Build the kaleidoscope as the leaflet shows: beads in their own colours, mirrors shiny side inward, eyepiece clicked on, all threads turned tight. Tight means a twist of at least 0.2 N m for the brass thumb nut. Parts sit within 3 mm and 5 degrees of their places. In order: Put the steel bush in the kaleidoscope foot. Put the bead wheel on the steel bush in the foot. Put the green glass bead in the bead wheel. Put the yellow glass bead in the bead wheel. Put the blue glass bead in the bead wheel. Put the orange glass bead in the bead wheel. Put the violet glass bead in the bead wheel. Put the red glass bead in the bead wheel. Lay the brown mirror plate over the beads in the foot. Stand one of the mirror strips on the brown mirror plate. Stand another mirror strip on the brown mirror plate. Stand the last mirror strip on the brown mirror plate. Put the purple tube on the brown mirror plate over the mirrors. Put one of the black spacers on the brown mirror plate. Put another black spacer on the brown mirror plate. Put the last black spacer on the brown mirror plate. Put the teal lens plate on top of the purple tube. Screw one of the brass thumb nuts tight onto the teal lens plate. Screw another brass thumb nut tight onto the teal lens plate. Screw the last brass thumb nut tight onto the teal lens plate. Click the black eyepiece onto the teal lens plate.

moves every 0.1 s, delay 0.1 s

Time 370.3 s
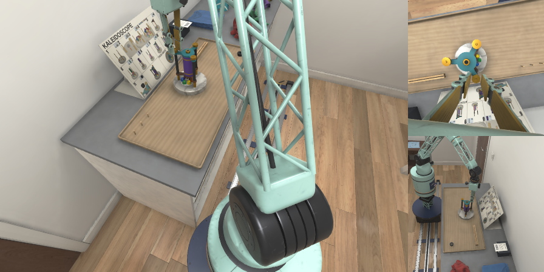C554 R465622465500600500442500418033e498470374

R500500500500460500500
R500500500500460500500
R500500500500460500500
R500500500500460500500
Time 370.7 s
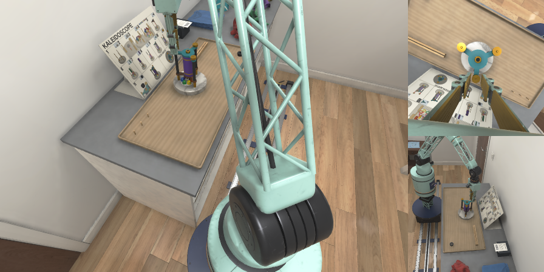C554 R465622465500600500500500400033e498470374

R500500500500460500500
R500500500500460500500
R500500500500460500500
R500500500500460500500
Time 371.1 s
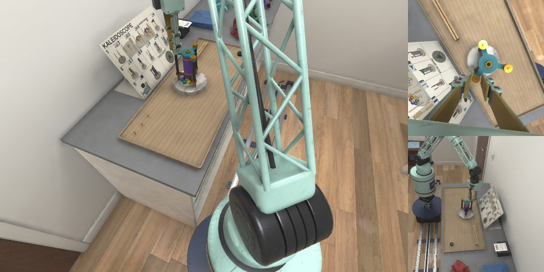C554 R465622465500600500557500418033e498470374

R500500500500460500500
R500500500500461499500
R500500500500461499500
R500500500500460500500
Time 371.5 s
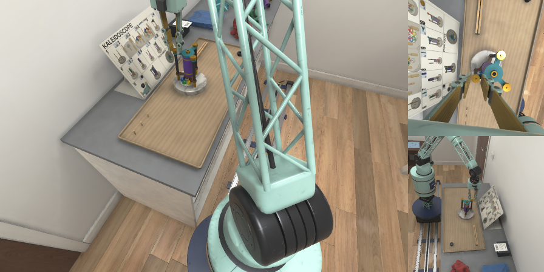C554 R465622465501600500594500466033e497470374

R500500500500460500500
R500500500500460500500
R500500500500460500500
R501500500500460500500
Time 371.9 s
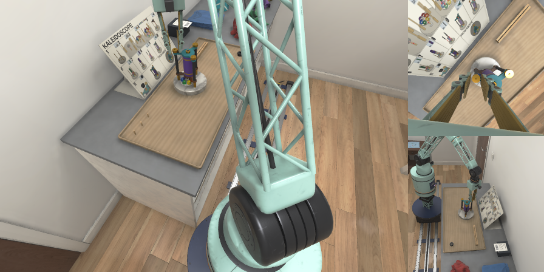C554 R465622465500600500597500526033e497470374

R500500500500460500500
R500500500500460500500
R500500500500461500500
R500500500500461500500
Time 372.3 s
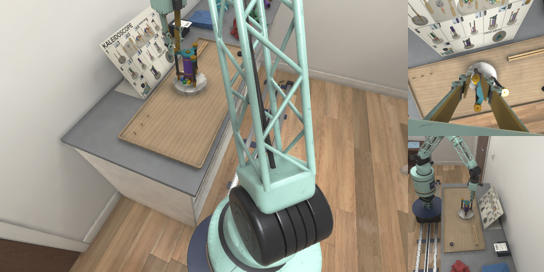C554 R465622465500600500564500577033e498470374

R500501500500460500500
R500500500500460500500
R500500500500460500500
R500500500501460500500
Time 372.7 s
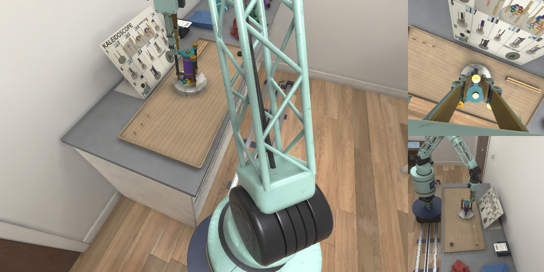C554 R465622465500600500508500600033e498470374

R500500500501461500500
R500500500500461500500
R500500500500472500500
hold
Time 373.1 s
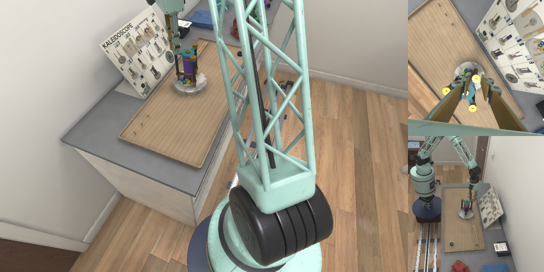C554 R465622465500600500452499587033e498470374

R500499500500498500500
R500500500500500500484
hold
hold
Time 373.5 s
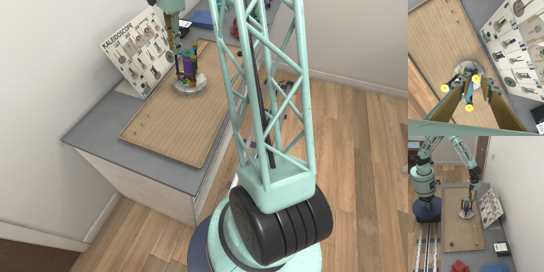C554 R465622465499600501447499585032e498470374

hold
hold
R500500500
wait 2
R500500500499516500500
R500500500499531500500
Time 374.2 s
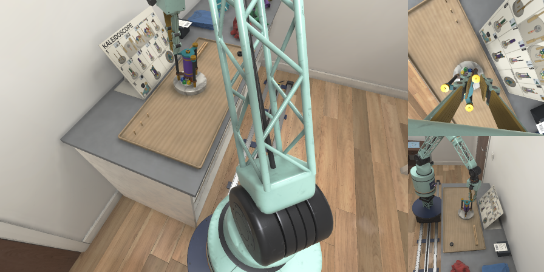C554 R465622465499600501447499585026e498470373

R500500500500536500500
R500500500500536499500
R500500500500536500500
R500500500500534501500
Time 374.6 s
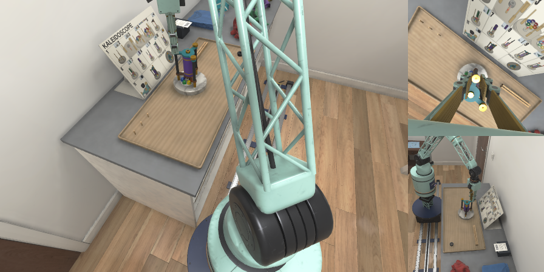C554 R465622465500600501496499600026e497470374

R500500500500526501500
R500500500500517500500
R500500500500512499500
R500500500500512500500
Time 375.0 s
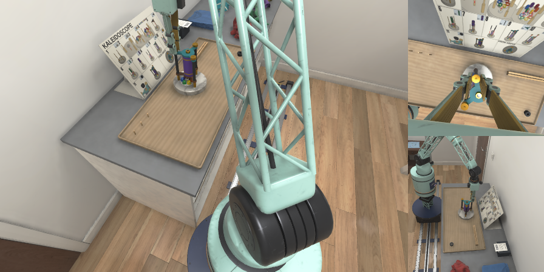C554 R465622465500600501535499594026e498470373

R500500500500512500500
R500500500500514500500
R500500500500522500500
R500500500500531500500
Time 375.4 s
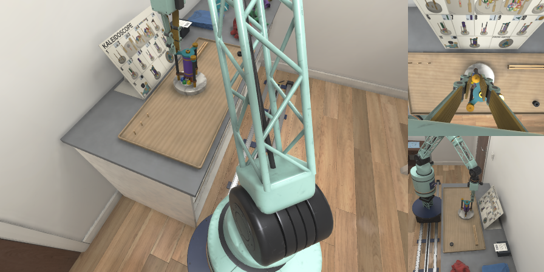C554 R465622465500600501553499585026e497470374

R500500500500535501500
R500500500500536501500
R500500500500536500500
R500500500499534500500
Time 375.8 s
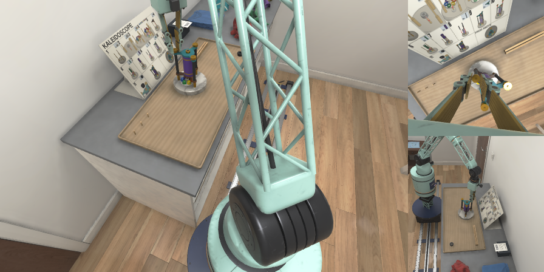C554 R465622465500600501587500548026e498470373

R500500500500526500500
R500500500500517500500
R500500500500513500500
R500500500500512500500
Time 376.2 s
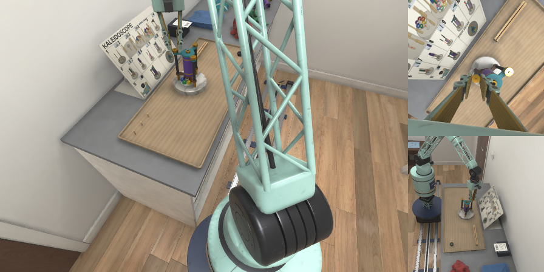C554 R465622465501600501599499510026e497470374

R500500500500512500500
R500500500500513501500
R500500500500522501500
R500500500500531500500
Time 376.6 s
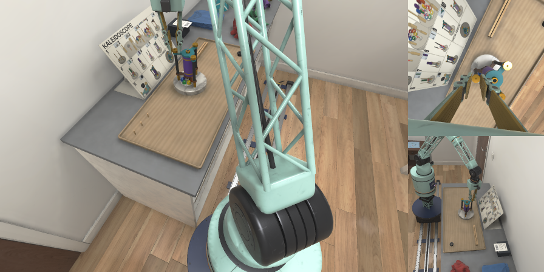C554 R465622465500600500600500491026e497470374

R500500500500535500500
R500500500500536500500
R500500500500536500500
R500500500500536500500
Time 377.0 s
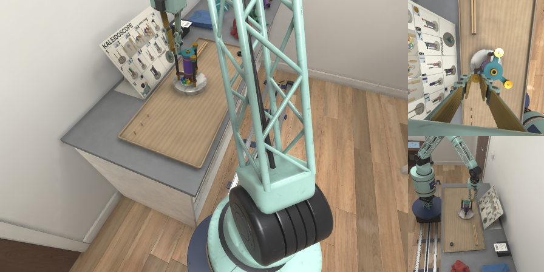C554 R465622465500600500583500444026e497470374

R500500500500536500500
R500500500500535500500
R501500500500526501500
R501500500500517501490
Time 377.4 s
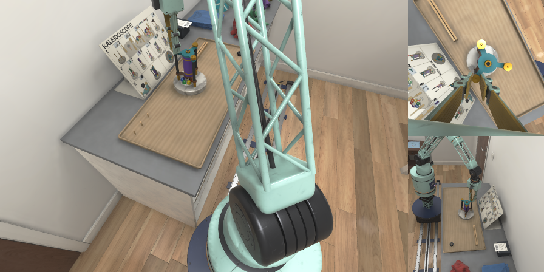C554 R464622465501600500541500409024e497470374

R500500500500513500500
R500500500500512499500
R500500500500512500500
R500500500500512500500
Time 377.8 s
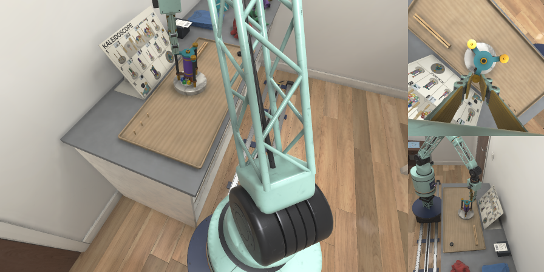C554 R465622465500600500520500402024e497470374

R500500500500500500500
hold
hold
hold
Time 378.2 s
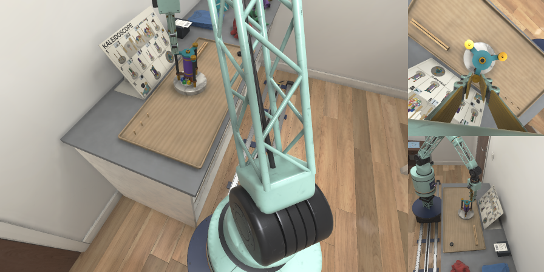C554 R464622465500600500515500401024e497470374

hold
R500500500500501500500
R500500500500507500500
R500500500500514500500
R500500500500517500500
R500500500500518500500
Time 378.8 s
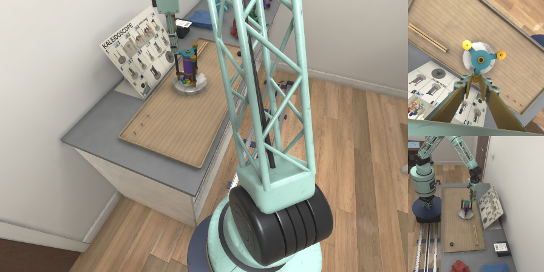C554 R464622465500600500505500400024e497470374

R500500500500518500500
R500500500500518500500
R500500500500518500500
R500500500500518500500
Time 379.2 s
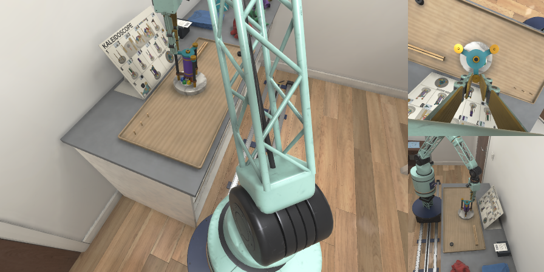C554 R464622465500600500480500402024e497470374

R500500500500518500500
R500500500500519500500
R500500500500519500500
R500500500500517500500
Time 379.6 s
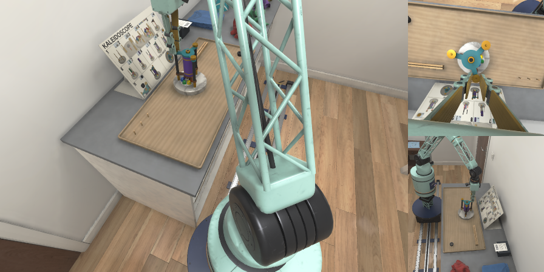C554 R464622465500600500455500411026e497470374

R500500500500511500500
hold
hold
R500500500500500500510
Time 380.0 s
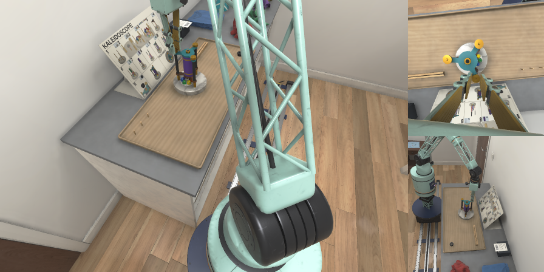C554 R464622465500600500441500419026e497470374

hold
hold
hold
hold
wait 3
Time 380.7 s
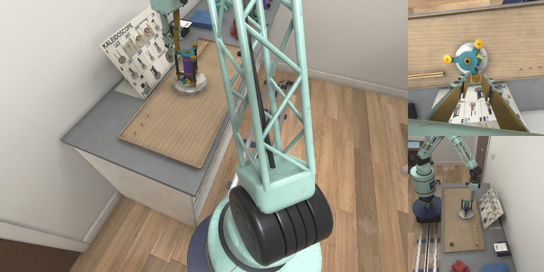C554 R464622465500600500441500419036e497470374

R500493500
R501484500
R503474502
R508471506500500500514
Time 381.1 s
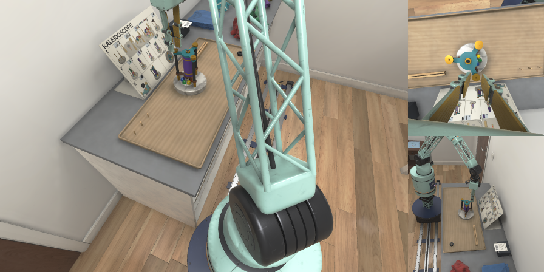C554 R465618465500600500441500419036e498469373

R521477516
R535487527500499500500
R544501534
R547508536499499500500
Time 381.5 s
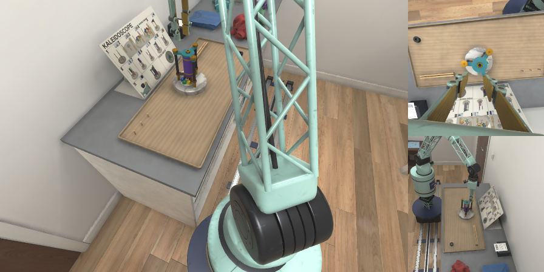C554 R476609474500600500442500418050e503467372

R546513536500499500500
R546517536501499500500
R547518535502499499500
R547520536502499499500
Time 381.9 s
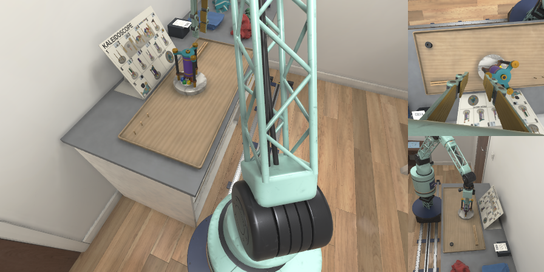C554 R496615489499600499443498418050e513476385

R546522535502499499500
R545524535502499499500
R544525534502498499500
R544527534
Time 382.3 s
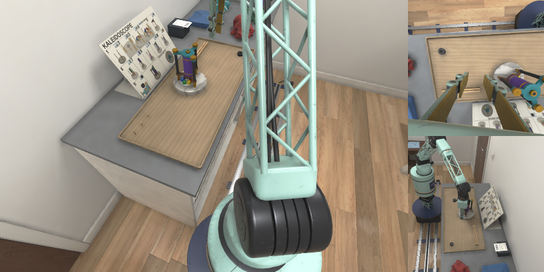C554 R515624504499600499445498417050e523487397

R544528534502499498500
R543530533
R542531532
R541533532502499499500
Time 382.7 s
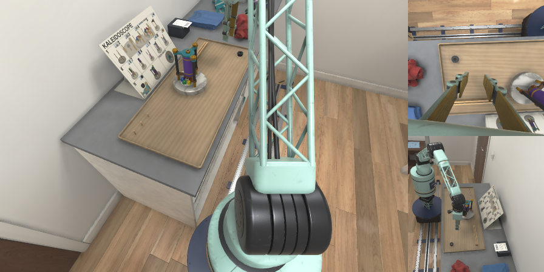C554 R534636518499600498446498416050e532502410

R539537531
R537539529
R529538523
R520536516
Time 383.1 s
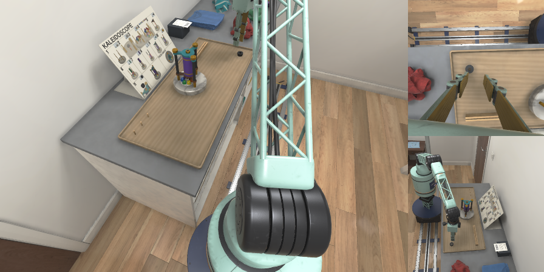C554 R550651531499600498447497415050e542522421

R510528509
R504519504
R500510501
R500505500
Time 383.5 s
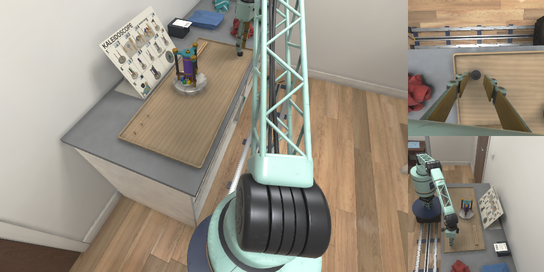C554 R554661534499600499447499415050e545532426

hold
hold
hold
hold
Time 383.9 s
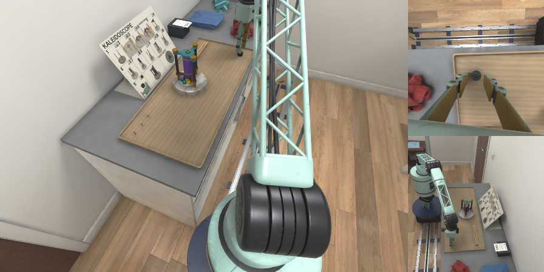C554 R554662534500600500447500415050e545532426

R500506500
R501513500
R501516500
R500513499
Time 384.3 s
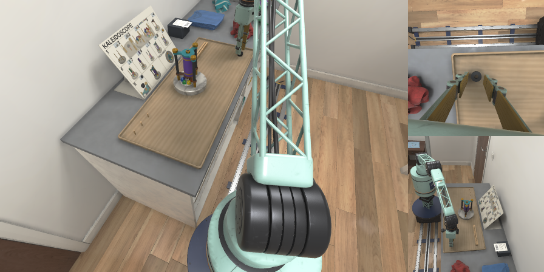C554 R555666534500600500447500415050e545533426

R500508499501500500500
R500505500
hold
hold
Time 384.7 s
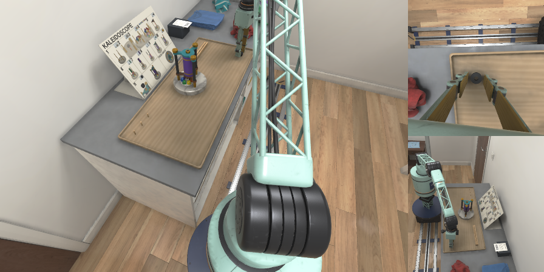C554 R555669534500600500447500415050e545534427

R500500500500500500460
R500500500500500500460
R500500500500500500460
R500500500500500500460
R500500500500500500490
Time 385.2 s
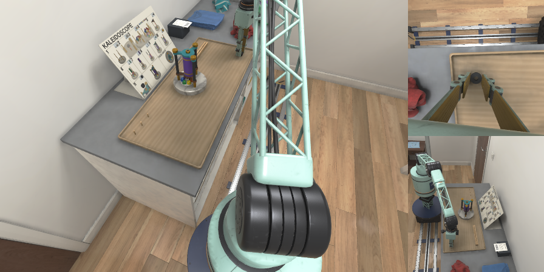C554 R555669534500600500447500415035e545534427

R500500500500500500490
R500500500500500500490
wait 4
R500493500
R499485499
R496477495
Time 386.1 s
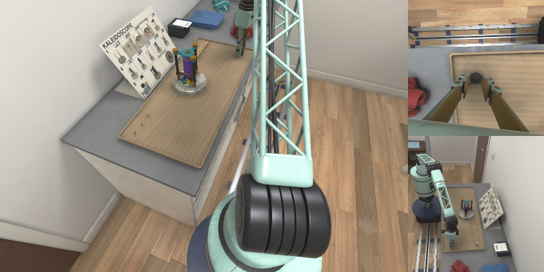C554 R555668534500600500447500415034e545534426

R490473491
R479468481
R470465473
R465464467
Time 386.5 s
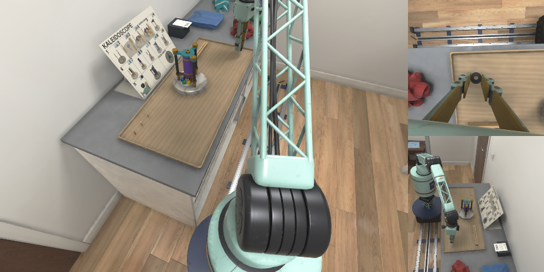C554 R550657530500600502447501415034e543522421

R464464466
R462466465
R462467465
R461469465
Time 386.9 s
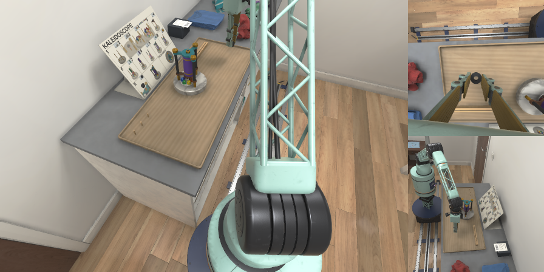C554 R534641515501600503447503415034e533501409

R461470464
R460471463
R460471463497501501500
R460472464
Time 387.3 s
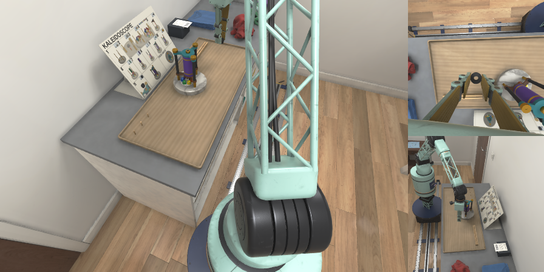C554 R517628500501600503447503415034e524484395

R459473463
R458476463
R458477462
R458481462
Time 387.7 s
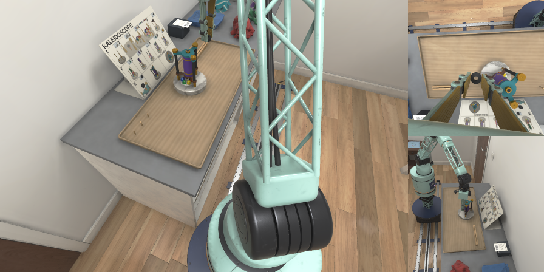C554 R500617483501600502446502416034e516472381

R459486462
R465498469
R475509477
R487516489
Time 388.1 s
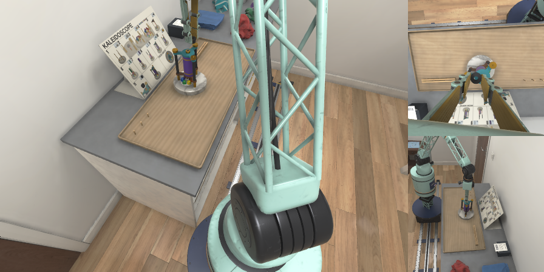C554 R483611468501600502446502416034e508464369

R495516497
R499511501
R500505500
R500501500
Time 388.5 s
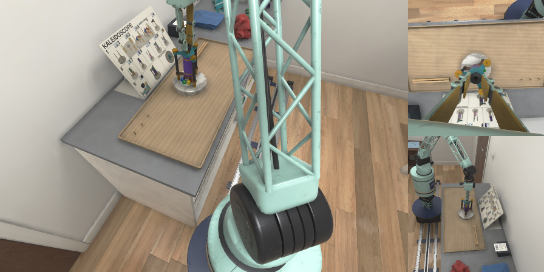C554 R479617464500600500446500416034e506466371

hold
hold
R500502500
R500504500
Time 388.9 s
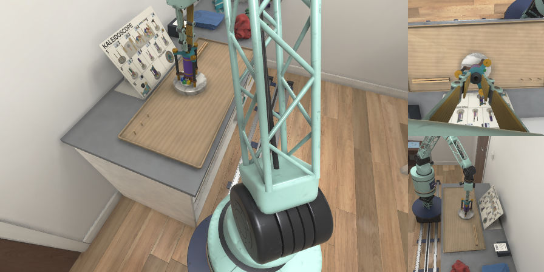C554 R479618465500600500446500416034e506466371

R499505501
R499505500
R500505500
R500505500
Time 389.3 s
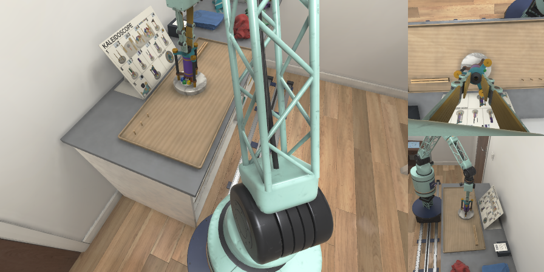C554 R479620465500600500446500416034e506466372

R500506500
R500506500
R500506500
R500508500
R500509500
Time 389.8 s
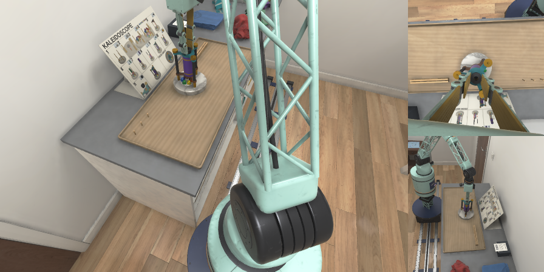C554 R479621465500600500446500416034e505467373

R500509500
hold
hold
R500504500
R500501500
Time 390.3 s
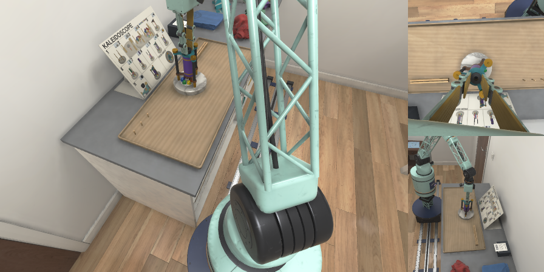C554 R479621465500600500446500416034e505467373

R500499499
R500497499
hold
hold
R500500500500500500500
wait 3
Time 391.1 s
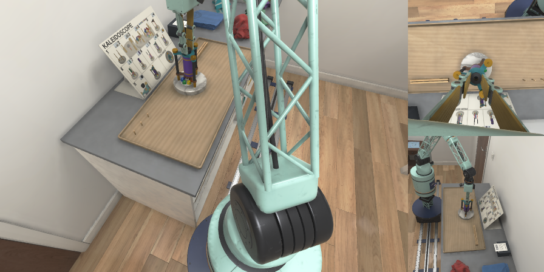C554 R479621465500600500446500416034e505467373

R500500500500500500512
hold
hold
hold
hold
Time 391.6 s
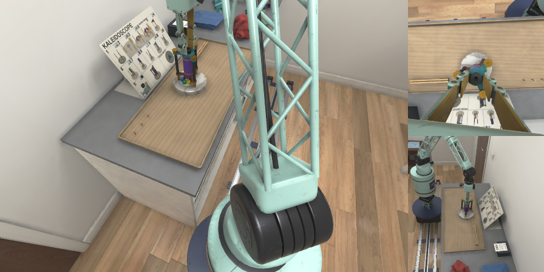C554 R479621465500600500446500416046e505467373

hold
R500491499
R500480498
R502465494
R504457489500500500524
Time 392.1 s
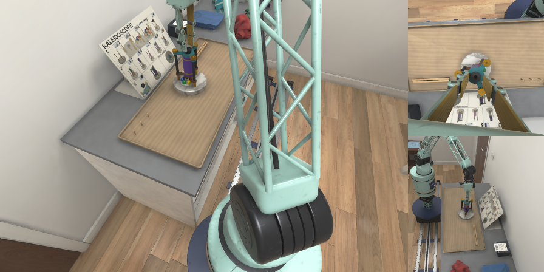C554 R479615464500600501446500416046e506465370

R507453475
R510455464
R511460461
R510465464
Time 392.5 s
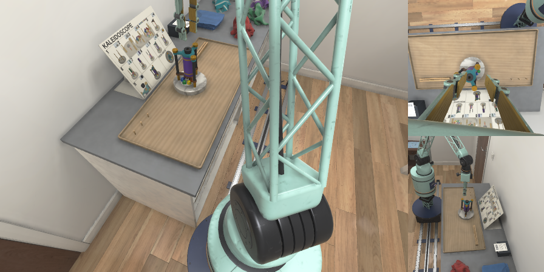C554 R483596453499600502446502416067e510455355

R507472475
R504478486
R502488495
R500494498
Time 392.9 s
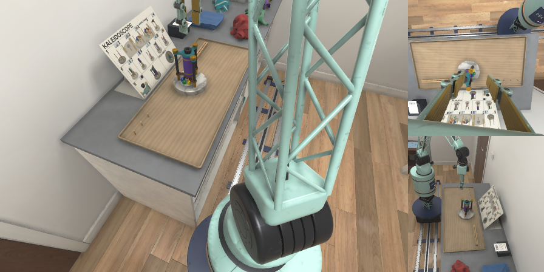C554 R485584443499600502446502416070e515447340

R500497500
hold
hold
hold
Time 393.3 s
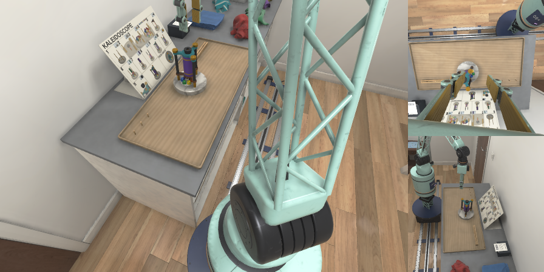C554 R485583443500600501446501416070e515447340

hold
hold
hold
hold
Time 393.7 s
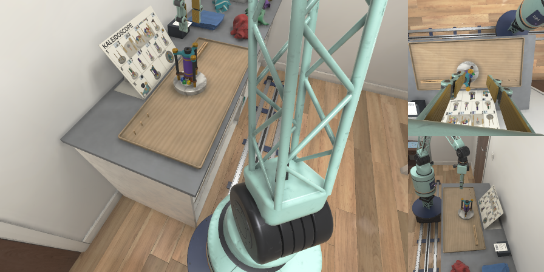C554 R485583443500600501446500416070e515447340

hold
hold
hold
